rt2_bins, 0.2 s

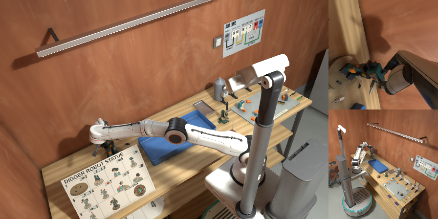R 771 435 186, 21 -58 -79, 94 33 1, 7, tips 20 46 176, 22 85 178, 9 64 89, -14 61 80, -31 60 72. Base. Camera -339 650 1251, 66 -37 -65, -58 -81 -12

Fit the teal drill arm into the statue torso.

0 128 128 125 128 128 128 255 129 128 128 128 129 128 128 128 128 128 128 128 128 128 128 128 128 128
